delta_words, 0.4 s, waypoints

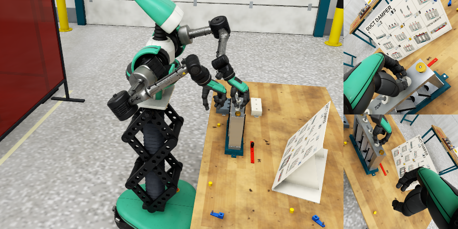R 163 660 1258, -2 100 -1, 91 2 42, 29, tips 16 25 124, 24 69 125, 7 69 125, -10 40 66, -21 39 59. L 317 779 1501, 0 100 0, -94 0 33, 11, tips 16 -35 124, 24 -62 127, 7 -61 127, -10 -40 66, -22 -39 59. Base. Camera 1012, 0 49 87, 100 0 0

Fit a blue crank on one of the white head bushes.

R away 1 open 1t500500500i500500500m500500500r500500499l500500500 L left 1 up 4 close 4t499499500i500504499m499502499r500500500l500500500 B500500500
